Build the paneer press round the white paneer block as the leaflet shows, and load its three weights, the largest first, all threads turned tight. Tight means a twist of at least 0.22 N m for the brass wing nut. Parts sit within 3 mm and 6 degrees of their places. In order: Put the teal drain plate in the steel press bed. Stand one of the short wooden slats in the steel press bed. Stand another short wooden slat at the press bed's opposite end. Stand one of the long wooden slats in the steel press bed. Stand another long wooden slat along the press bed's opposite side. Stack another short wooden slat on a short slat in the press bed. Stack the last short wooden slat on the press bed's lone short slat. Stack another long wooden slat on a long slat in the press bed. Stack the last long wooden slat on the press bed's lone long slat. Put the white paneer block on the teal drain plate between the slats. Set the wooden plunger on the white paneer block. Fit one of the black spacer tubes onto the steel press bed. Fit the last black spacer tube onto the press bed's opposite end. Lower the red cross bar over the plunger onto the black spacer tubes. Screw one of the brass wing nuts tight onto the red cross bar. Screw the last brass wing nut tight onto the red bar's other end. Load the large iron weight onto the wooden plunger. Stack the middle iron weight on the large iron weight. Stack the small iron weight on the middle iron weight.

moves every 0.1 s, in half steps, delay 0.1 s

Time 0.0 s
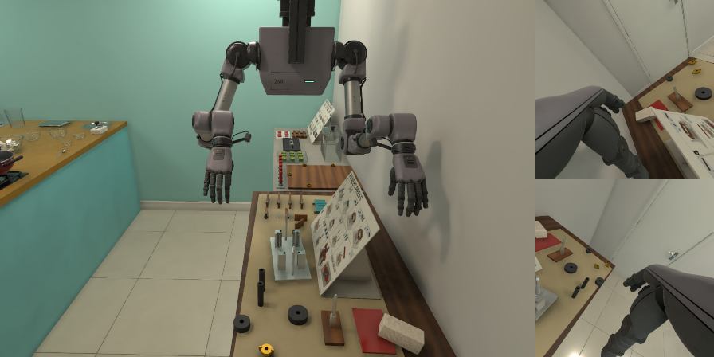C525 R466620481500600500497500400096t515488623i526605624m505606625r484606622l460602603e441606575 L592616457500600500503500600096t515512623i526395624m505394625r484394622l460398603e583603552

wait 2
Rr501490501l500498501
Rr504458494l505476507
Rr505437467l511447495
Rr503450447l512440467
Rr501479458l507463454
Rr500497480l501491467
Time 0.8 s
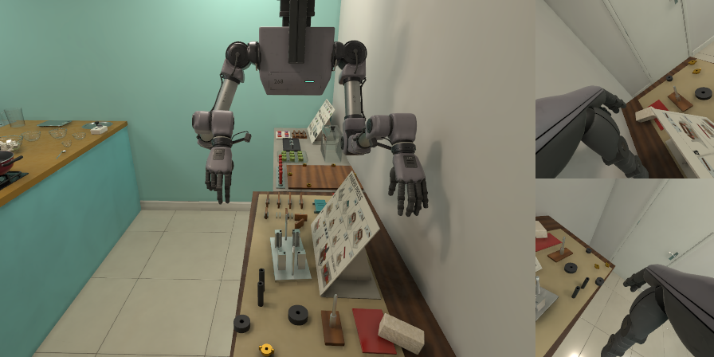C525 R466620481500600500497500400096t515488623i526605624m505606625r489540580l473539585e441606575 L592616457500600500503500600096t515512623i526395624m505394625r484394622l460398603e583603552

Rr500499493l499502485
Rr500500495l500501494
hold
R504500499500502497500
R510500499497504491500l500500499
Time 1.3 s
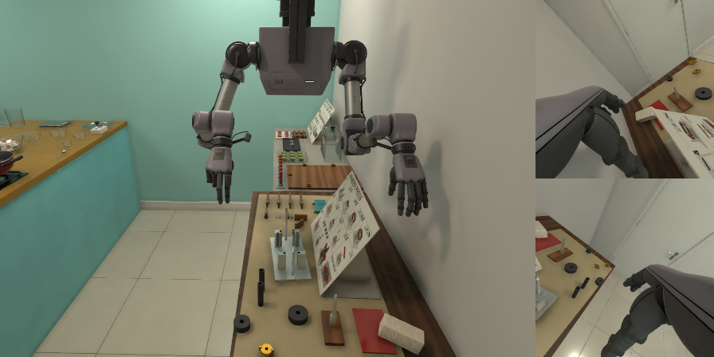C525 R466620481500600500497500400096t515488623i526605624m505606625r489540566l473538560e441606575 L592616457500600500503500600096t515512623i526395624m505394625r484394622l460398603e583603552

R518498499498504486500
R526498498496506479500
R533496497497510473500
R538494497496514466500
R544490497496516460500
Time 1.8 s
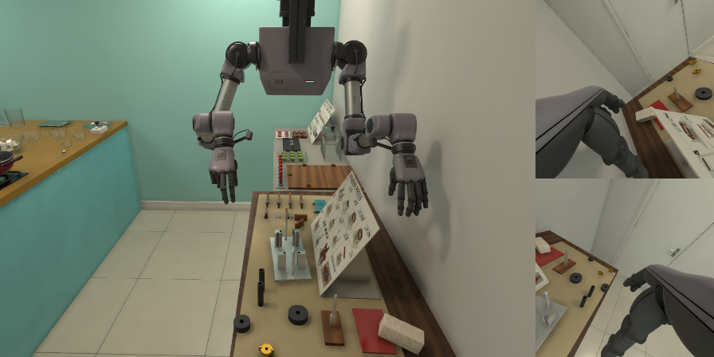C525 R473619481518598496490498400096t515488623i526605624m505606625r489540566l473538559e442606577 L592616457500600500503500600096t515512623i526395624m505394625r484394622l460398603e583603552

R548486499497518453500
R551480499499520446500
R554474499501522439500
R555466498504524434500
R551460499507528428500
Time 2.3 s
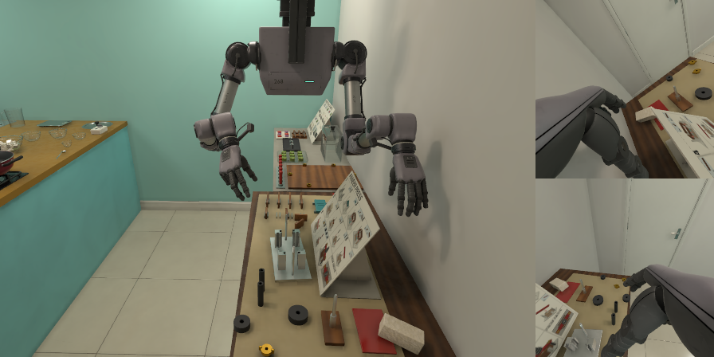C525 R486614480554583490475504403096t515488623i526605624m505606625r489540566l473538559e443608579 L592616457500600500503500600096t515512623i526395624m505394625r484394622l460398603e583603552

R545454499510530423500
R537448498514532413500
R527444497519532409500
R514438495525532400500
R500438492529532396500
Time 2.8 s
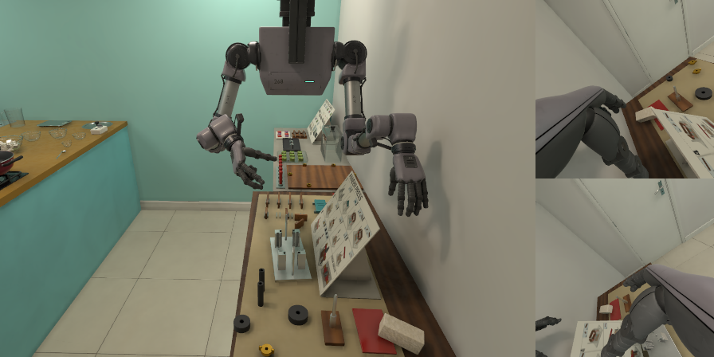C525 R499597479594522473466543417096t515488623i526605624m505606625r489540566l473538559e447610586 L592616457500600500503500600096t515512623i526395624m505394625r484394622l460398603e583603552

R483442488533532392500
R468450489538532388500
R451458488541532383500
R435472486544530380500
R423486485547528374500
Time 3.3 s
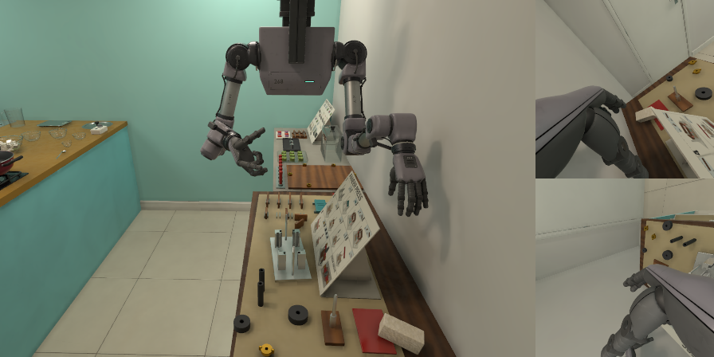C525 R490581474563449441514582444096t515488623i526605624m505606625r489540566l473538559e450611593 L592616457500600500503500600096t515512623i526395624m505394625r484394622l460398603e583603552

R414506487545528373500
R408526490545528370500
R407548494546526367500
R407564500544526366500
R408574507542530360500
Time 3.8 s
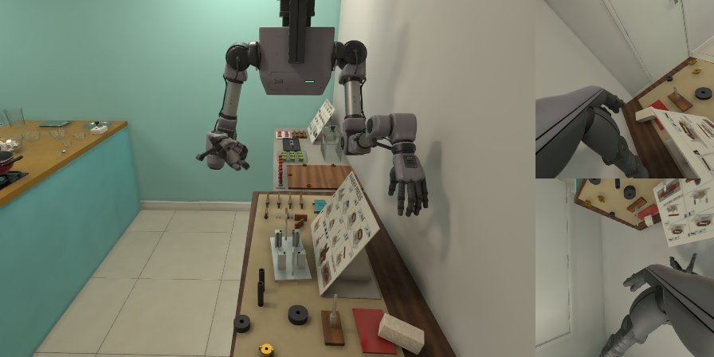C525 R466585471488451414579548462096t515488623i526605624m505606625r489540566l473538559e453612599 L592616457500600500503500600096t515512623i526395624m505394625r484394622l460398603e583603552

R412576511535532355500
R419560510525536354500
R433528502513536362500
R455492490503532380500
R478470482498524395500
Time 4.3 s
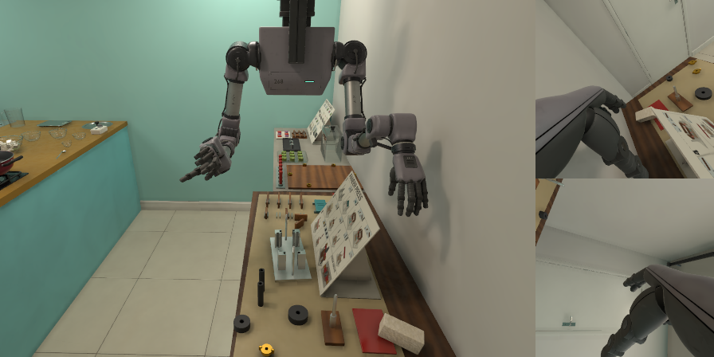C525 R441604472448533421558446439096t515488623i526605624m505606625r489540566l473538559e458613602 L592616457500600500503500600096t515512623i526395624m505394625r484394622l460398603e583603552

R496464479499516405500
R516468477502506411500
R531474477503500415500
R542486480510494423500
R547504486521488434500
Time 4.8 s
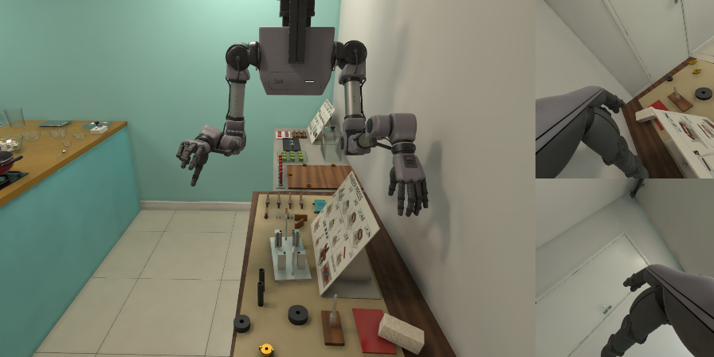C525 R445599467486566426495425434096t515488623i526605624m505606625r489540566l473538559e464614592 L592616457500600500503500600096t515512623i526395624m505394625r484394622l460398603e583603552

R538532497533486453500
R519560509542488477500
R499576523548490496500
R486580532548490507500
R476578539546492511500
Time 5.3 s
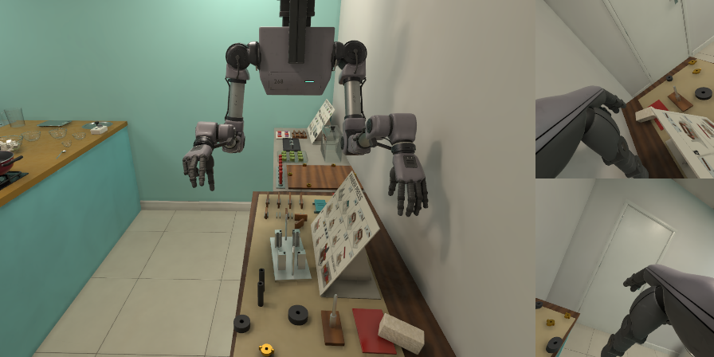C525 R452610469512585448483450415096t515488623i526605624m505606625r489540566l473538559e461613588 L592616457500600500503500600096t515512623i526395624m505394625r484394622l460398603e583603552

R472570543542492513500
R473560542539492513500
R473550539536492513500
R478540535529494511500
R479530530524496508500
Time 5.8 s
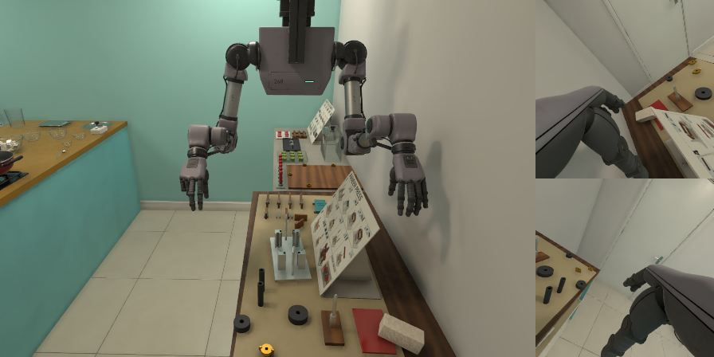C525 R445629481505599484494484401096t515488623i526605624m505606625r489540566l473538559e453612588 L592616457500600500503500600096t515512623i526395624m505394625r484394622l460398603e583603552

R484524526520496506500
R488516519514498503500
R494510511510498502500
R497504506
R499500501
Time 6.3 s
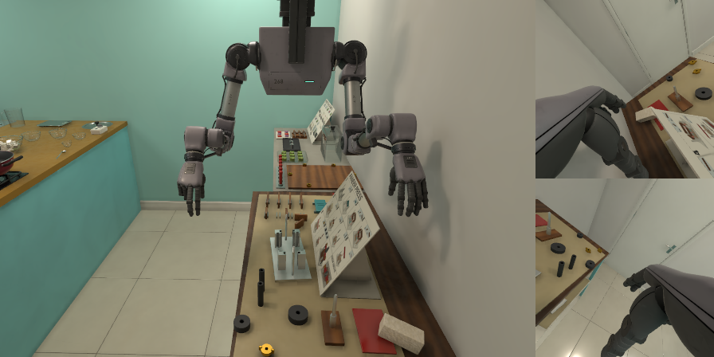C525 R441634488500600500497500400096t515488623i526605624m505606625r489540566l473538559e450611588 L592616457500600500503500600096t515512623i526395624m505394625r484394622l460398603e583603552

hold
hold
L500500503
Rt500503501i500497501m500496500 L501496516
Rt500507501i499493501m500493500 L500492533
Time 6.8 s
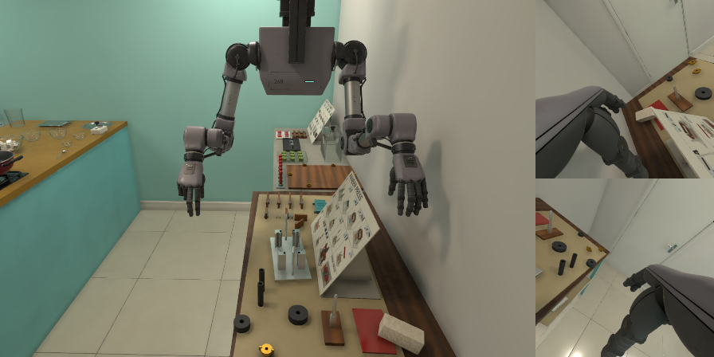C525 R441634488500600500497500400096t515488623i526605625m505605625r489540566l473538559e450611588 L592616458500600500503500600096t515512623i526395624m505394625r484394622l460398603e583604553

Rt500510501i499490501m500490500 L502486555
Rt500511500i499490500m500489500 L505482572
Rt500510500i499491500m500489500 L504478586
Rt500508501i500497500m500496500r500500499 L504478592
Rt500502500i500501500r500501500 L503478588
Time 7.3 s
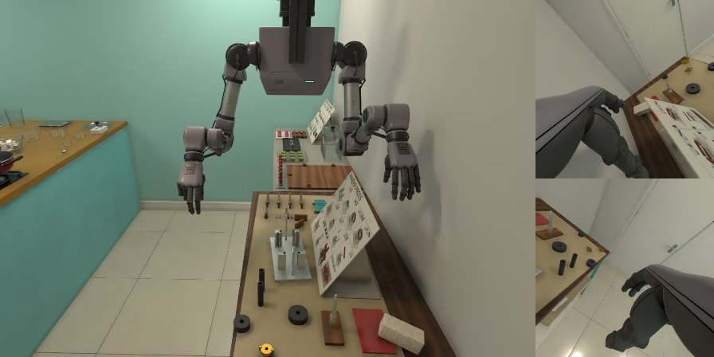C525 R441634488500600500497500400071t515504625i524590626m505590625r489540566l473538559e450611588 L593611477500600499503501600096t515512623i526395624m505394625r484394622l460398603e585609566

Rt500501500i500498500m500498500 L504480578
Rt500508500i500496500m500495500r500500499l500500499 L502486558
Rt501520499i499491500m500490499r500500497l500500497 L501490540
Rt500499500i500500499m500499500r500499500l500500501 L501494521
Ri500501500l500500501
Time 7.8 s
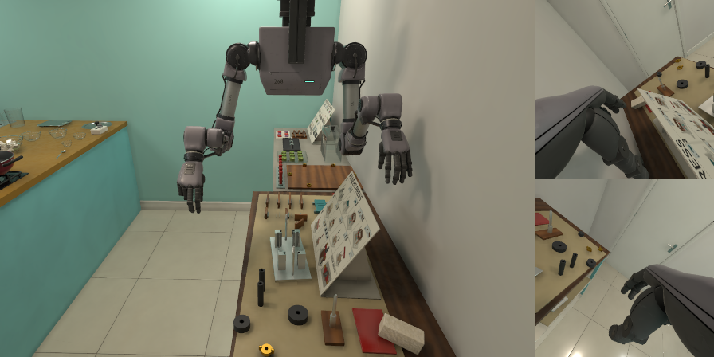C525 R441634488500600500497500400053t516517625i524585626m505584625r489540564l473538558e450611588 L594607491500600499503501600096t515512623i526395624m505394625r484394622l460398603e587612575

Ri500503500m500505501r500500502
Ri500501500m500502500
R500502500 L500502500
R500510500e503510500 L500512500e500510500
R500526500e501526499 L500526500e499526499
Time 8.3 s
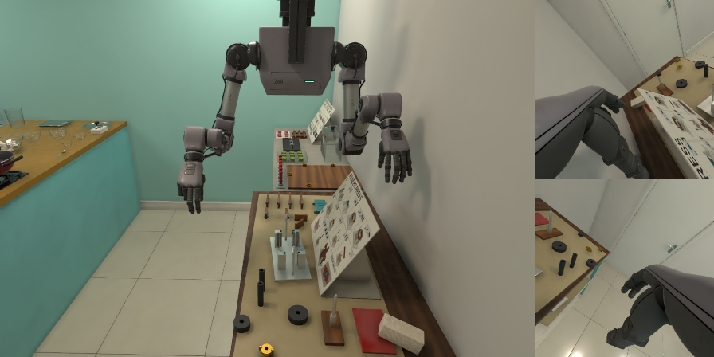C525 R441635488500600500497500400067t515506625i524588625m505588625r489540566l473538559e450611588 L594608491500600500503500600096t515512623i526395624m505394625r484394622l460398603e587612575

R500540500e500540500 L500538500e500540497
R500540500e500544500 L500540500e500542497
R500530500e500534500 L500530500e500532497
L500516500
hold
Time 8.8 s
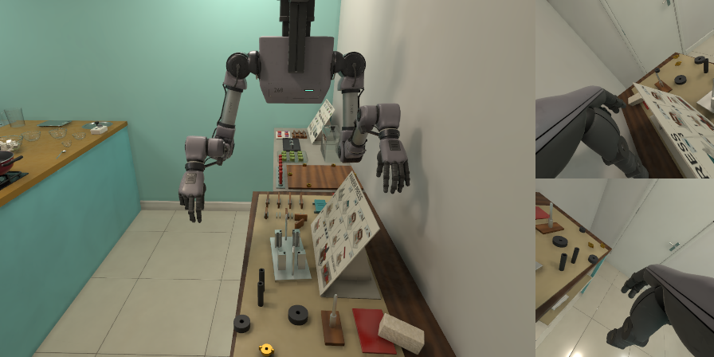C525 R441643488500600500497500400067t515506625i524588625m505588625r489540566l473538559e450620588 L594616491500600500503500600096t515512623i526395624m505394625r484394622l460398603e587621574

R499500499
hold
L500500500
R501502499
R504514493500504500500
R508528488500506500500
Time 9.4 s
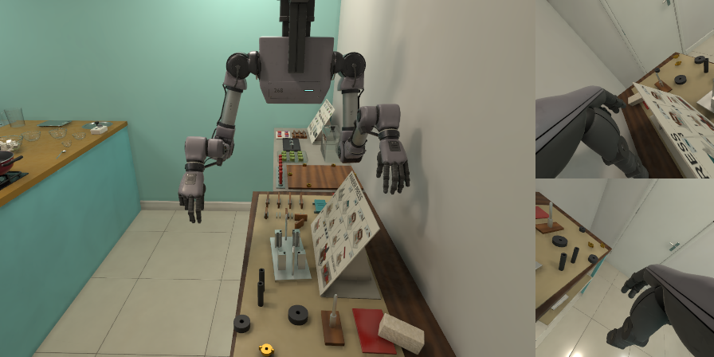C525 R441643488500600500497500400067t515506625i524588625m505588625r489540566l473538559e450620588 L594616491500600500503500600096t515512623i526395624m505394625r484394622l460398603e587621575

R511542479500508500500
R512550475499510501500
R512546475499510501500
R509532483
R503516492500504500500
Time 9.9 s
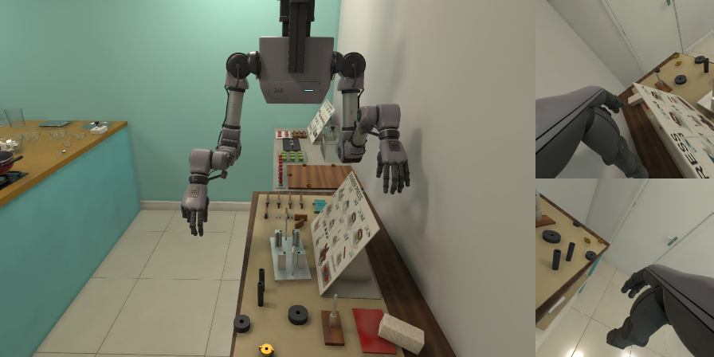C525 R444654482500600500489500401067t515506625i524588625m505588625r489540566l473538559e460621584 L594616491500600500503500600096t515512623i526395624m505394625r484394622l460398603e587621575

R501506499500502500500
hold
R500500500
hold
B498496505
B493490513
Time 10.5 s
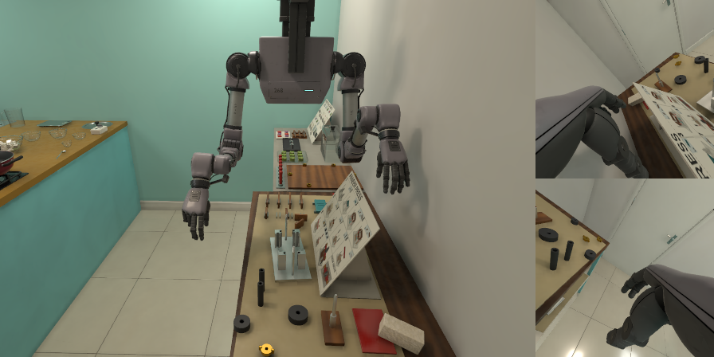C525 R444656481500600500488500401067t515506625i524588625m505588625r489540566l473538559e460621584 L594616491500600500503500600096t515512623i526395624m505394625r484394622l460398603e586621575

B488482522
B483475531
B480468540
B476461548
B473455555
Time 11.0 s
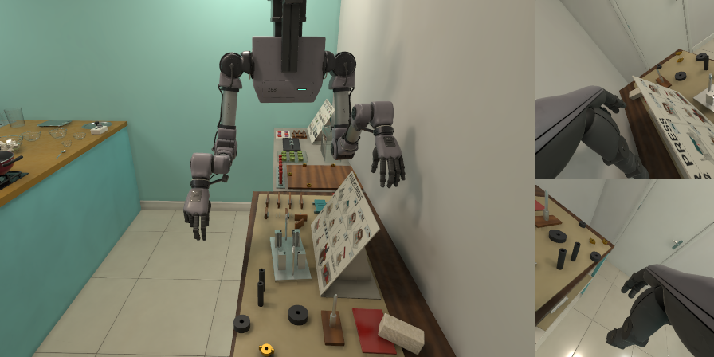C525 R446656481500600500499500400067t515506625i524588625m505588625r489540566l473538559e449621585 L594616506500600500492500600096t515512623i526395624m505394625r484394622l460398603e576621592

B470450561
B468446566
B465441572
B464439573
B463436577
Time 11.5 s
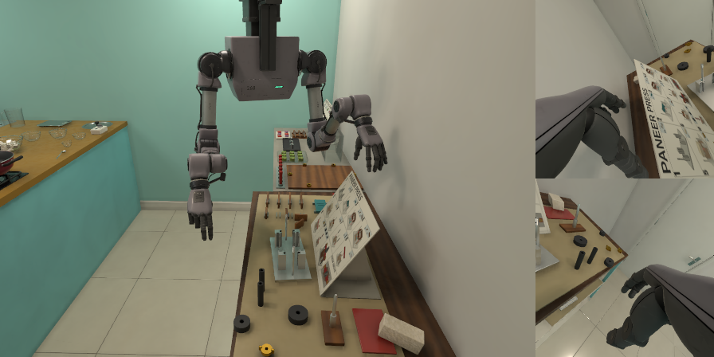C525 R448656481500600500520500402067t515506625i524588625m505588625r489540566l473538559e432621584 L588616536500600500472500596096t515512623i526395624m505394625r484394622l460398603e555621614

B463436578
B464437577
B465440573
B466442570
B468446567
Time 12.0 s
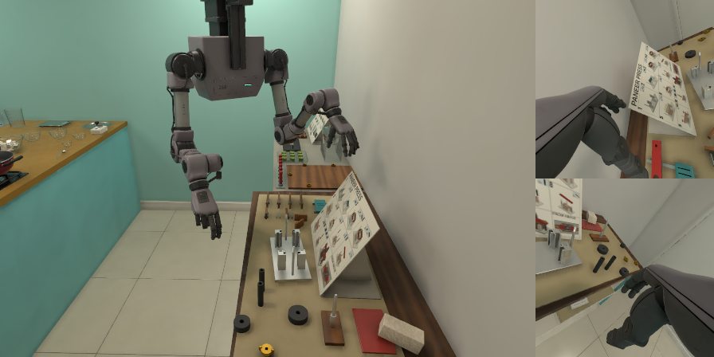C525 R452656482500600500546500411067t515506625i524588625m505588625r489540566l473538559e408621576 L570616574500600500446500584096t515512623i526395624m505394625r484394622l460398603e518621640

B469448564
B473454556
B475459551
B479466543
B482473534
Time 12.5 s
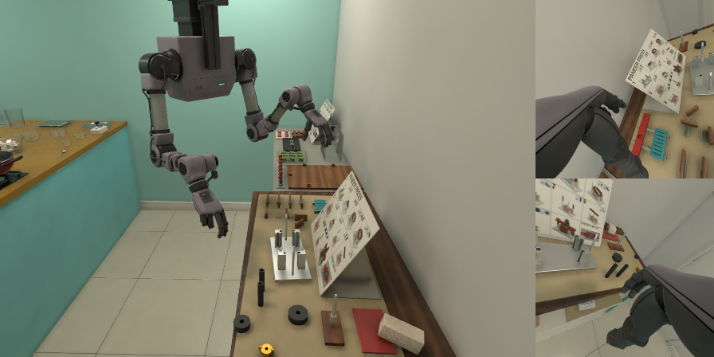C525 R454656483500600500564500424067t515506625i524588625m505588625r489540566l473538559e391621565 L550616599500600500429500571096t515512623i526395624m505394625r484394622l460398603e484621651

R503500500 B487480525
B491487516
B497495507
B499500507
B500502514
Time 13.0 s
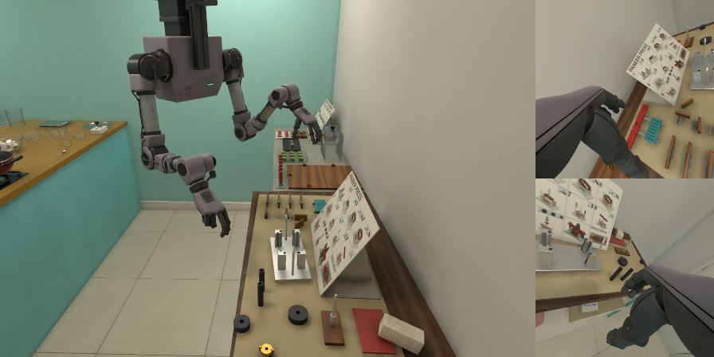C525 R456656484500600500571500429067t515506625i524588625m505588625r489540566l473538559e386621561 L541616607500600500424500564096t515512623i526395624m505394625r484394622l460398603e471621654

B499502525
B499503536
B499504546
B499505554
B498506563
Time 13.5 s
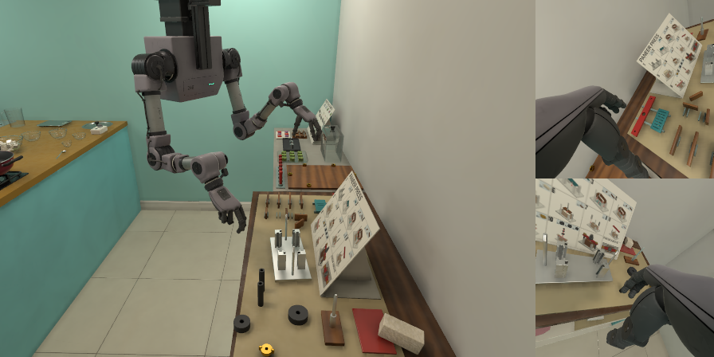C525 R473656492500600500579500438067t515506625i524588625m505588625r489540566l473538559e396621560 L544616624500600500416500555096t515512623i526395624m505394625r484394622l460398603e468621664

B498507570
B498507575
B498507578
B498507582
B498508582
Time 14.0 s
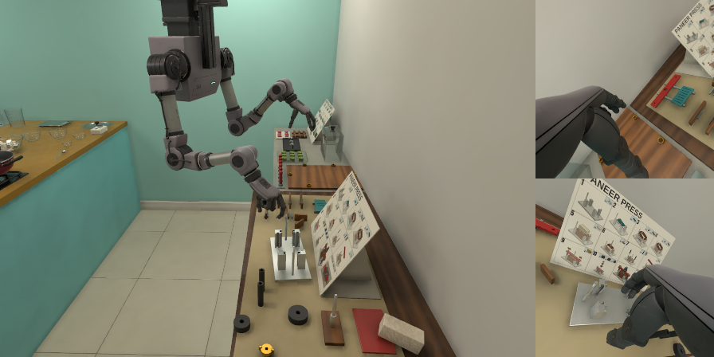C525 R504656514500600500591500458067t515506625i524588625m505588625r489540566l473538559e412621561 L541616659500600500406500534096t515512623i526395624m505394625r484394622l460398603e459621679

B498508582
B498508580
B498507578
B498507574
B498506568
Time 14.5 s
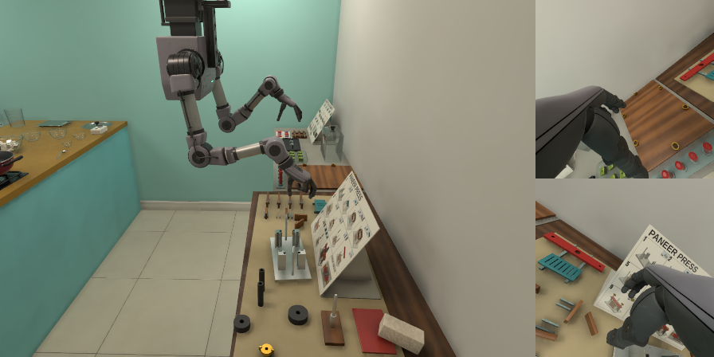C525 R535656550500600500599500487067t515506625i524588625m505588625r489540566l473538559e433621568 L528616700500600500400500505096t515512623i526395624m505394625r484394622l460398603e443621695

B499505560
B499505552
B499504544
B499503533
B500502523
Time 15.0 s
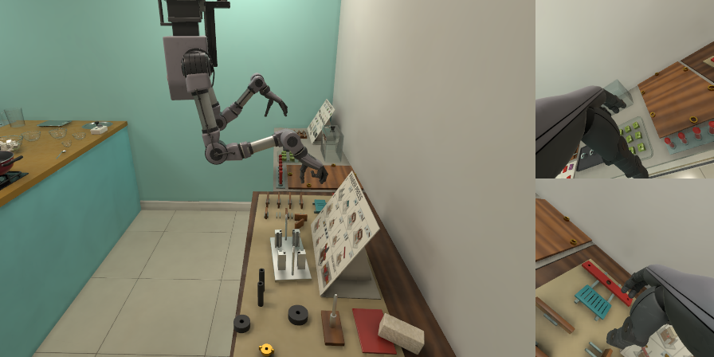C525 R549656581500600500600500508067t515506625i524588625m505588625r489540566l473538559e446621577 L511616726500600500401500483096t515512623i526395624m505394625r484394622l460398603e429621703

B500501513
hold
hold
hold
hold
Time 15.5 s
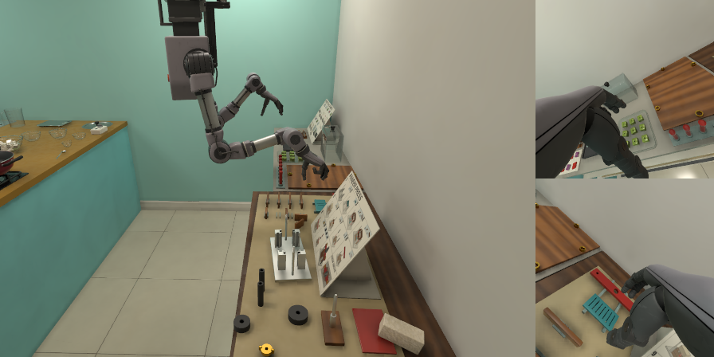C525 R551656587500600500599500512067t515506625i524588625m505588625r489540566l473538559e448621579 L506616730500600500402500479096t515512623i526395624m505394625r484394622l460398603e426621704

hold
hold
R508516503500504500500
R517536506500508500500
R525560512500512500500
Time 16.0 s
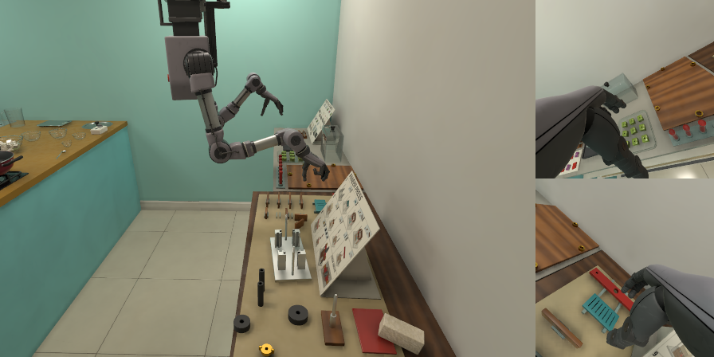C525 R553659588500600500600500510067t515506625i524588625m505588625r489540566l473538559e449621580 L506616730500600500402500479096t515512623i526395624m505394625r484394622l460398603e427621703

R533578515500516500500
R538586517500516500500
R536578515499516499500
R528564512499514499500
R518544511499510499500
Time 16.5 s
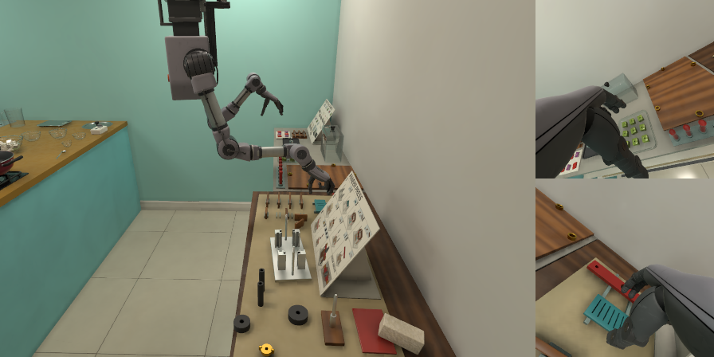C525 R561679592499600500600501496067t515506625i524588625m505588625r489540566l473538559e457619588 L506616730500600500402500479096t515512623i526395624m505394625r484394622l460398603e427621703

R510524505
hold
hold
hold
R500514500
R499528499501500499500
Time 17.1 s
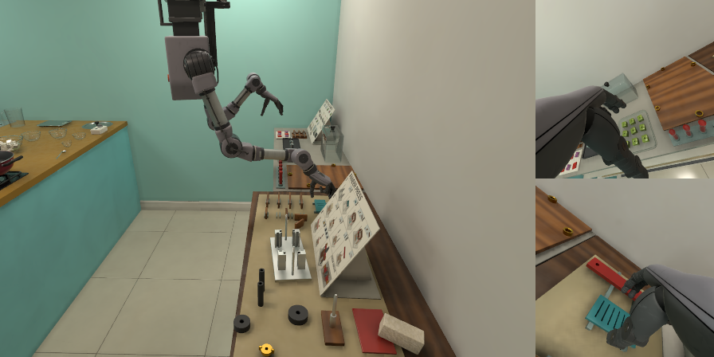C525 R563682592500600500600500494067t515506625i524588625m505588625r489540566l473538559e459619590 L506616730500600500402500479096t515512623i526395624m505394625r484394622l460398603e426621704

R499536499
R499538499
R500534500500498500500
R501526501
R500516500
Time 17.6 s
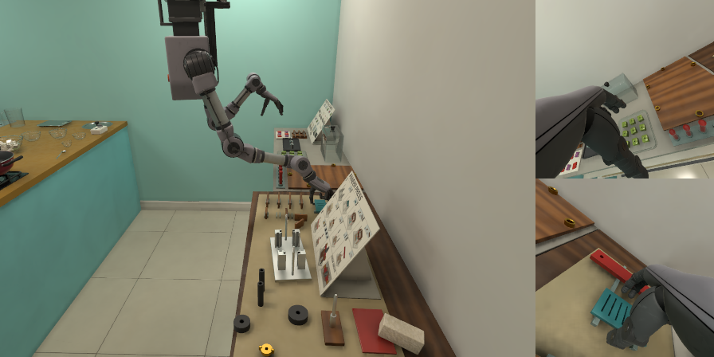C525 R562691592500600500600500495067t515506625i524588625m505588625r489540566l473538559e462618590 L506616730500600500402500479096t515512623i526395624m505394625r484394622l460398603e426621704

hold
hold
R500500500
Rt500501500i500498500m500498500
Rt500504500i499494500m500495500
Rt500508500i499491500m500492500
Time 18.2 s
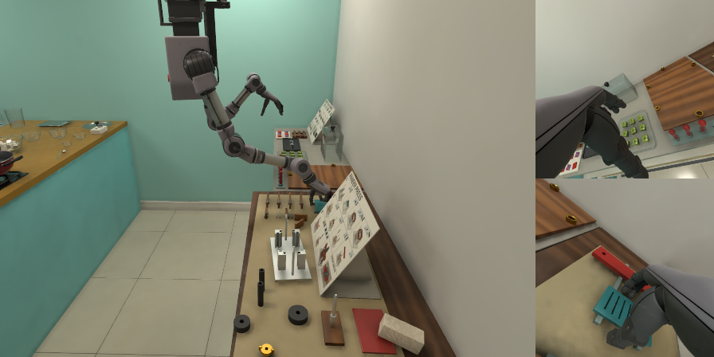C525 R562692592500600500600500495066t515506625i524587625m505587625r489540566l473538559e462618590 L506616730500600500402500479096t515512623i526395624m505394625r484394622l460398603e426621704

Rt500510500i499490500m500490500
Rt500510500i500495500m500495500
Rt500503500i500495500m500495500
Ri500498500m500498500
Rt500510498i500494499m500494498r500500498l500500498
R500500500t501519497i499492499m500492498r500500497
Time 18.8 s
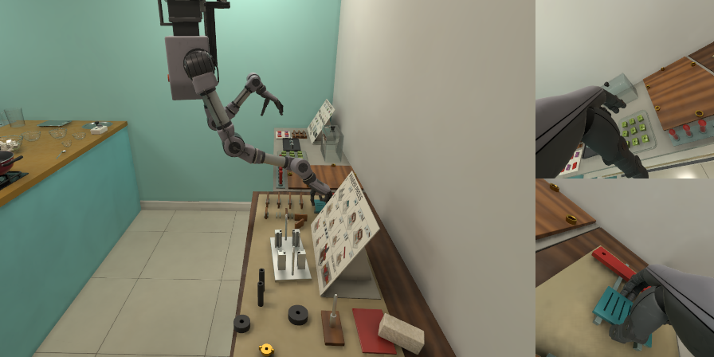C525 R563692592500600500600500495049t515513625i523577625m505578626r489540566l473538559e462618590 L506616730500600500402500479096t515512623i526395624m505394625r484394622l460398603e426621704

Rt501520497i499491499m500491498r500500497l500500497
R500496500t502521496i499489498m500489497r500500497
R500482500i499488498r500500497l500500498
R500468500r500500497l500500498
R501462499r500500497l500500498
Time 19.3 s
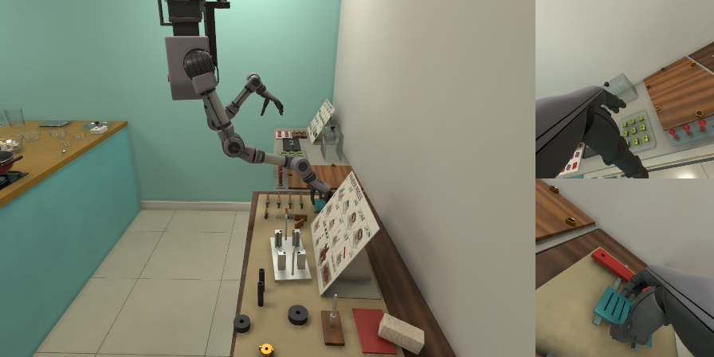C525 R562689592500600500600500495047t515515624i523577625m505577625r489540561l473538555e460618590 L506616730500600500402500479096t515512623i526395624m505394625r484394622l460398603e426621704

R501466499
R500478500m500490498r500501497l500501498
hold
hold
Rr500501499l500501499
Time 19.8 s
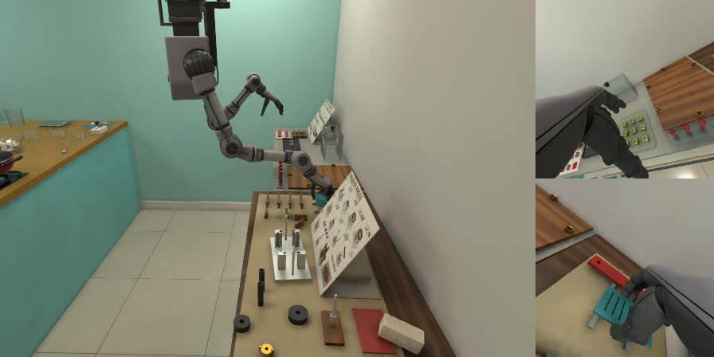C525 R562684592500600500600500495047t515515624i523577625m505577625r488541557l473539553e459619589 L506616730500600500402500479096t515512623i526395624m505394625r484394622l460398603e426621704

R500498500
R492492491500496500500
R482482481500490500500r500501499l500501499
R467470465500482500500
R458460455500478500500
R451454447499474501500
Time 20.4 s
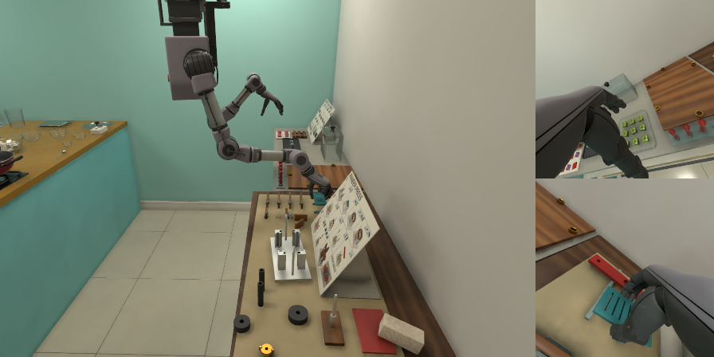C525 R559680588500600500600500502047t515515624i523577625m505577625r488543556l472540551e454620585 L506616730500600500402500479096t515512623i526395624m505394625r484394622l460398603e426621704

R448450444499470501500
R451452447500470500500
R456458456501476501500
R466466466501482501500
R477478478501486501500
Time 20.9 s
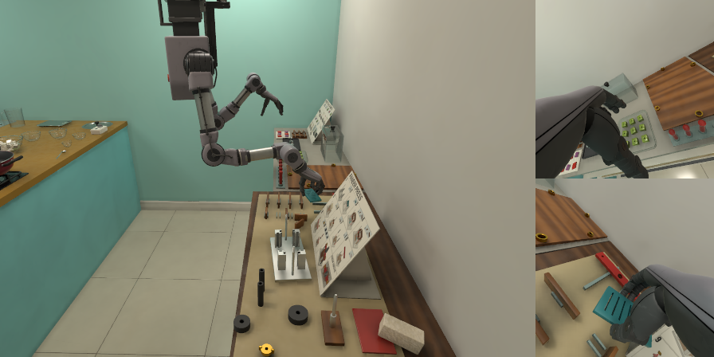C525 R546669575500600499597500526047t515515624i523577625m505577625r488543555l472540551e442619563 L506616730500600500402500479096t515512623i526395624m505394625r484394622l460398603e426621704

R489488488
hold
hold
hold
hold
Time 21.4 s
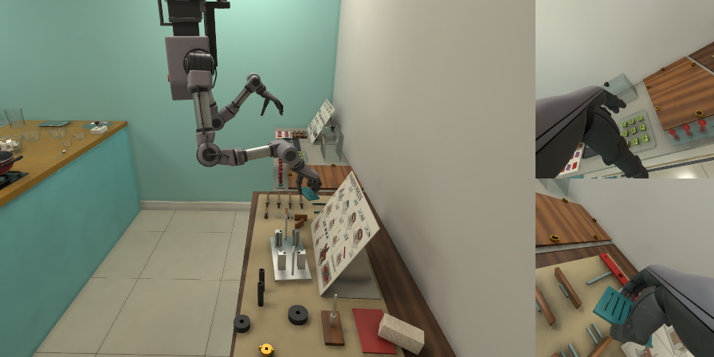C525 R543666572500600500595500532047t515515624i523577625m505577625r488543555l472540551e440617556 L506616730500600500402500479096t515512623i526395624m505394625r484394622l460398603e426621704

R500500500
B502497496
B509487483
Rt503521496m500489497 B517474466
B525462451
B529454442
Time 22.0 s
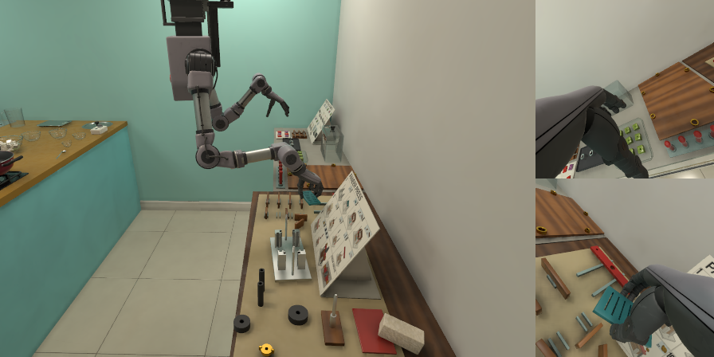C525 R545666554500600500597500524047t516515624i523577625m505577625r488543555l472540551e441617547 L521616715500600500401500487096t515512623i526395624m505394625r484394622l460398603e440621694

B531451439
B528455443
B523464454
B514478471
B506491488
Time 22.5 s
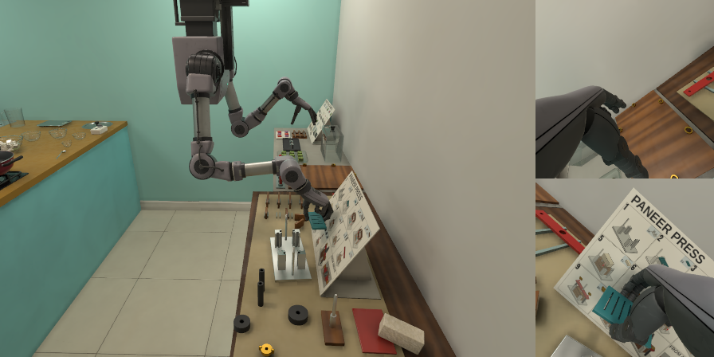C525 R544665514500600500600500506047t516515624i523577625m505577625r488543555l472540551e440617527 L549616676500600500400500505096t515512623i526395624m505394625r484394622l460398603e463620672

hold
hold
hold
hold
hold
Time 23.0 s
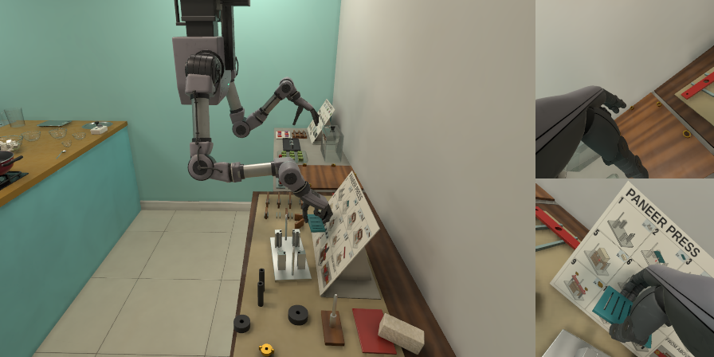C525 R543666512500600500600500505047t516515624i523577625m505577625r488543555l472540551e440617524 L550616675500600500400500506096t515512623i526395624m505394625r484394622l460398603e466621670

R499500499
R488500492
R472502485
R453506476
R439508467t501521496
R428508461
